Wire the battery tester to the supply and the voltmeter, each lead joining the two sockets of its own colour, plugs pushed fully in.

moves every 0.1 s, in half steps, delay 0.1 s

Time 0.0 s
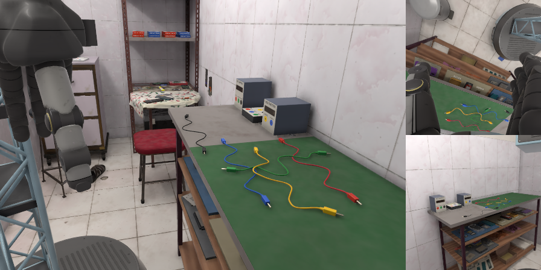C522 R455537332500600500437500578152t500408676i530590678m500590678r470590678e469365385

hold
R500504500
R500512500e500512500
R500522500e499524502
R499534502e499534502
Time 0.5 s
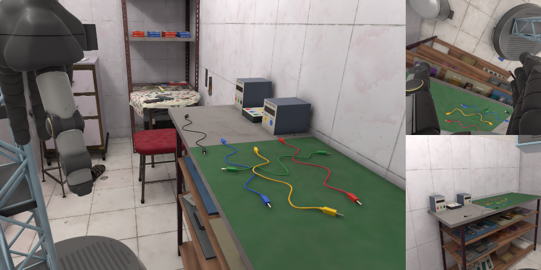C522 R455539332500600500437500578152t500408676i530590678m500590678r470590678e469367384

R499542502e501542498
R500552500e500548493
R500548500e499546494
R500542500e498542499
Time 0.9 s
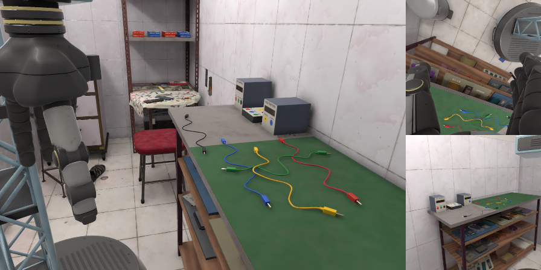C522 R455550332500600501437500578152t500408676i530590678m500590678r470590678e469376384

R500540500e500542500
R500540500e500540500
R500540500e500540500
R500538500e499538502
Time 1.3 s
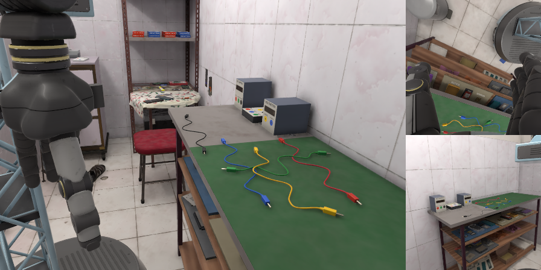C522 R455559332500600500437500578152t500408676i530590678m500590678r470590678e469385383

R499538502e499540502
R499540502e499540502
R500544500e500544500
R500544500e501544498
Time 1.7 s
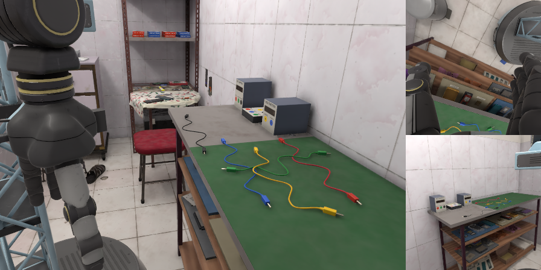C522 R455566332500600500437500578152t500408676i530590678m500590678r470590678e469394384

R500538500e500538500
R500536500e499536502
R500540500e500540500
R500540500e500540500
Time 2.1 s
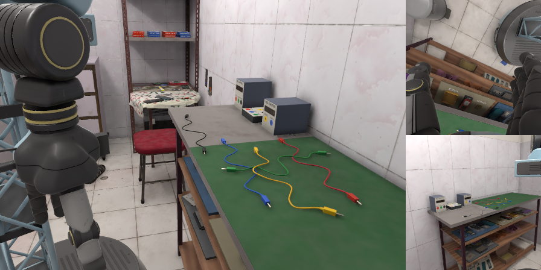C522 R455576332500600500437500578152t500408676i530590678m500590678r470590678e469403384

R500534500e500536503
R499526502e500530507
R499514502e500518507
hold
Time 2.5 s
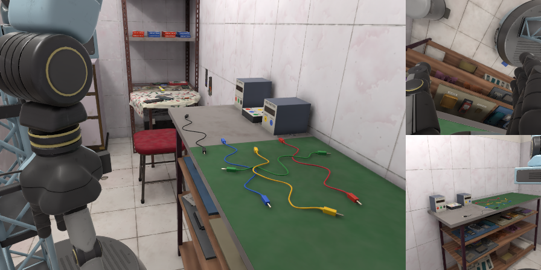C522 R455583332500600500437500578152t500408676i530590678m500590678r470590678e469411384

hold
hold
hold
R500502500
Ri500502499r500502499
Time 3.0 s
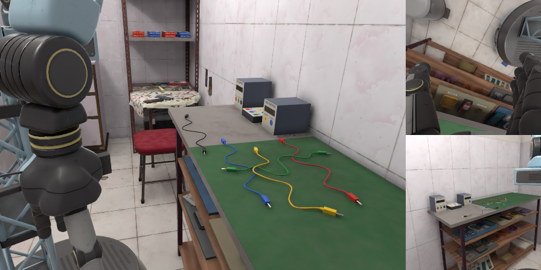C522 R455583332500600500437500578152t500408676i530590678m500590678r470590678e469411385

Ri500510495r500510495
Ri500520490r500520490
Ri500523487r500523487
Ri500524484r500524484
hold
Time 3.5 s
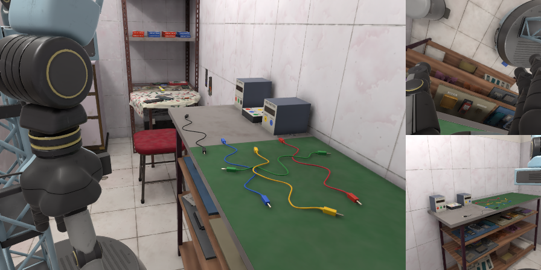C522 R455583332500600500437500578152t500408676i530608669m500590678r470608669e469411385

Ri500509492r500509492
hold
hold
R502494501t500503500m500497500
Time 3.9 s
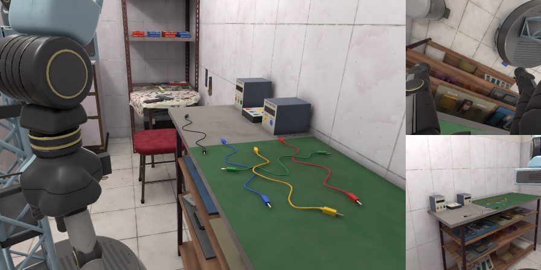C522 R455583332500600500437500578152t500407676i530623658m500590678r470623658e469411385

R508488503500498500500t500507500m500494500
R523482510501490498500t500509500m500491500
R541478516501480498500t500510500m500490500
R551478519503464500500t500510499m500490499
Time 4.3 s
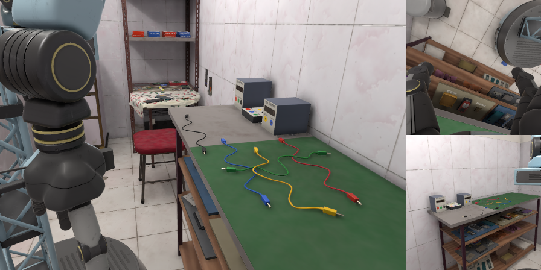C522 R457581333501600501435500576146t500414676i530624657m500583679r470624657e469410387

R553482520504450498500t500508499m500490499
R547490518507446498500t500507500m500490500
R541492516507446498500t500506500m500490500
R541494516506446499500t500507500m500489500
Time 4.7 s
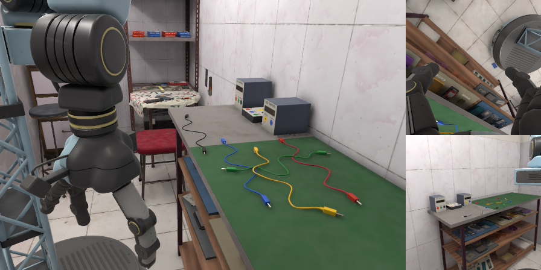C522 R468577338501600504413499550122t500424676i530624657m500570678r470624657e471407392

R541494516506446499500t500507500m500489500
R539496514506446499500t500508500m500489500
R540496513506446499500t500508499m500489500
R539496514507446500500t500509499m500488498
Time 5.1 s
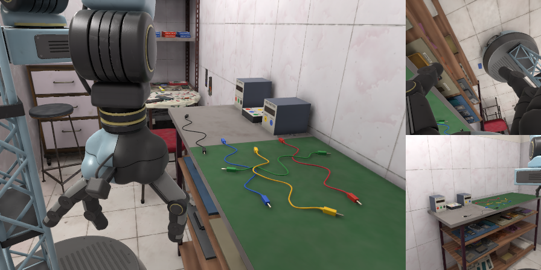C522 R477576341499600508401498511102t500432676i530624657m500557678r470624657e472407394

R541496516506446502500t500509500m500488493
R539496514506446502500t500509500m500489488
R542496514506446502500t500509500m500490485
R542498514505448504500t500509500m500490489e513508512
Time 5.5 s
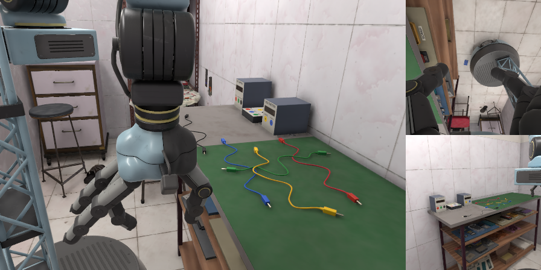C522 R485575345493599511405497469076t500442676i530624657m500541671r470624657e475408397

R541500516505446504500t500510496m500490494
R541498516505446504500t500511490m500490498
R541498516504446505500t500511486m500495500
R544498515502446504500t500510486m500495500
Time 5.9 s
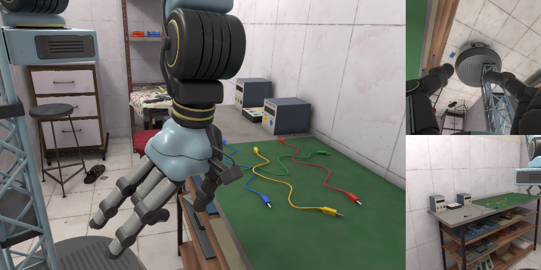C522 R494575348486598511426497433051t500454672i530624657m500529660r470624657e478410400

R542498517502446504500t500510491m500495500
R539498514501446506500t500508495
R541500516501446506500t500507499
R544500515501446506500t500506500
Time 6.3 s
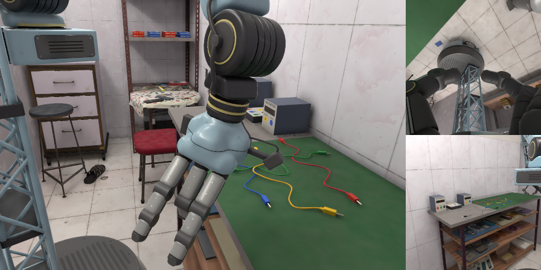C522 R503574351479598505459496409032t500467657i530624657m500523660r470624657e483412406

R542500517500446507500t500506501
R541500516500446507500t500501500m500499499
R542498517498446506500t500503499i500498502m500494498r500498502
R541498516496446505500t500502500i500501500m500500501r500501500
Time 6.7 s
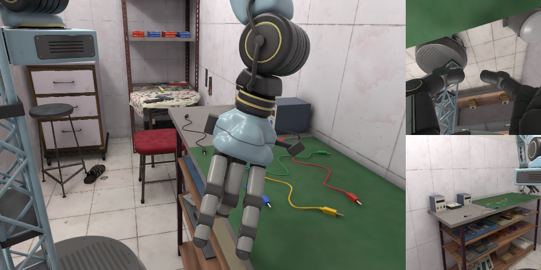C522 R512574355474597495500495400025t500473658i530624657m500521660r470624657e487414412

R541500518496446505500t500502500i500500501m500499500r500500501
R541502518496446505500t500502500i500501500m500503501r500501500
R542502517496446505500e509500524
R542500517496446505500t500501500e509500524
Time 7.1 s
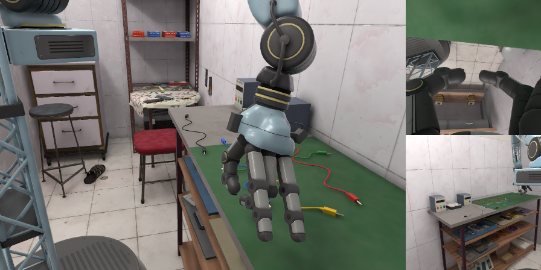C522 R521574358475595483540494409022t500475658i530625657m500520660r470625657e491415420

R540500517496446505500
R541502518496446502500
R541502518494446501500
R540500517494446501500
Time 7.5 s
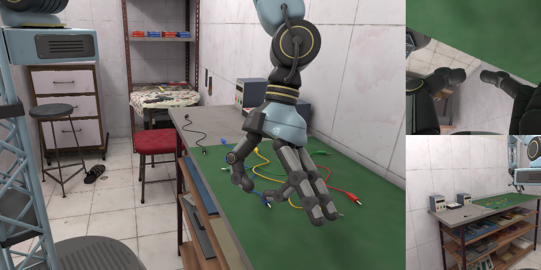C522 R530575362482594471574494433022t500476658i530625657m500521660r470625657e493414425

R540502517494446501500
R541502518494446501500
R540502517494446501500
R540502517493446500500
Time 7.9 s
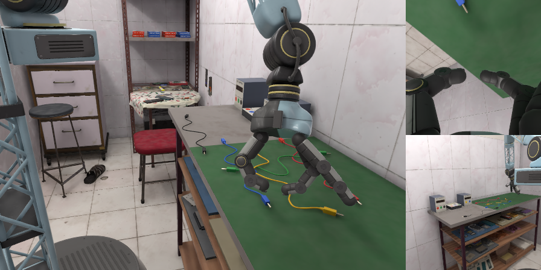C522 R540575365495593463595493469022t500476658i530625657m500521660r470625657e494414432

R538502516493446500500
R538504519494446498500
R540504517495446496500
R540504517495446496500
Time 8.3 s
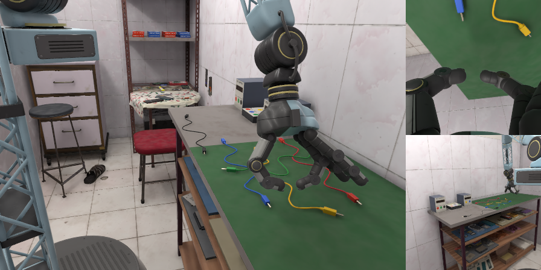C522 R549576370512591460599492510022t500476658i530625657m500521660r470625657e495414438

R538504516495446496500
R538506516495446496500
R535506516495450496500
R520504510497468498500
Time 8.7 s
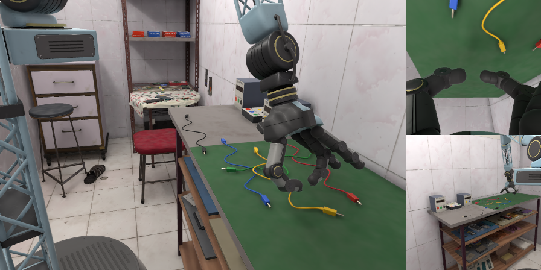C522 R558577373529589465586491550022t500476658i530625657m500521660r470625657e497416442

R508500503
R500498500501500498500
hold
R503500500500496500500
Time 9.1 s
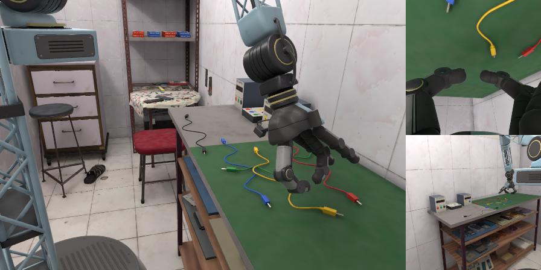C522 R560577375535588469578491561022t500476658i530625657m500521660r470625657e497417443

R520504507498478499500
R536508515498458496500e512522507
R550516520498450496500e518532503
R555522524498454496500e518534493
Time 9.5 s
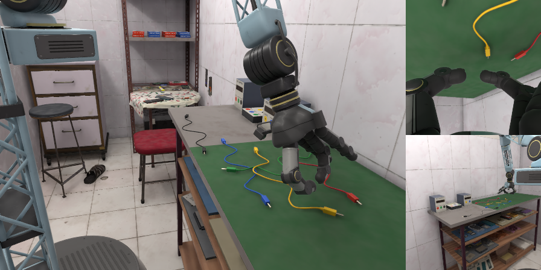C522 R565578377541587474567490573022t500476658i530625657m500521660r470625657e499419443

R544526518498470496500e516534492
R527530510500486497500e516534499
R514522505
R503514502
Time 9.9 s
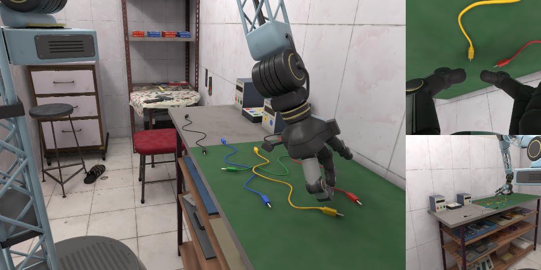C522 R574584381548586483548490587022t500476658i530625657m500521660r470625657e502426442

hold
hold
R500500500
hold
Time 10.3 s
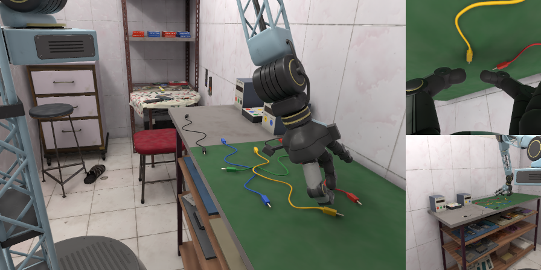C522 R574586381548586484548490587022t500476658i530625657m500521660r470625657e503428443

R500502500
R500512500500502500500
R498522499500506500500
R500534497501510498500
R501538498501510498500
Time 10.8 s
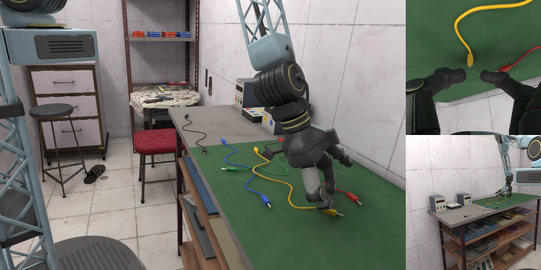C522 R574589381547586483550490586022t500476658i530625657m500521660r470625657e504431443

R498536499500506500500
R498528499
R500520500
R502512501
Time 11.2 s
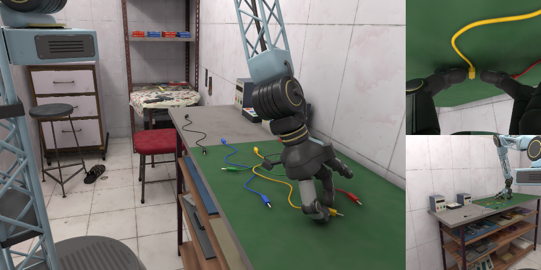C522 R574596381547586481554489584022t500476657i530625657m500521660r470625657e507438445

hold
Rt500500502
Rt500499502
hold
Rt500500502m500498500
R502506504t500503502m500495500
R502504507
R502506507t500503501m500495500
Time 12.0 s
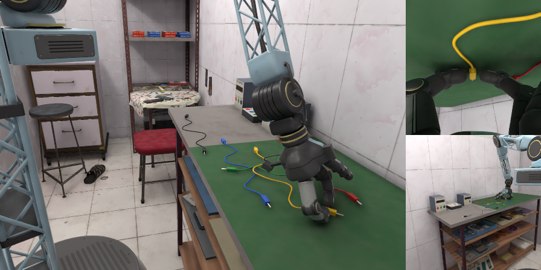C522 R574597380547586480554490584019t500478657i530625657m500520660r470625657e507439445

Rt500503501m500495500
Rm500495500
Rt500503501m500495500
Rt500498501m500499500
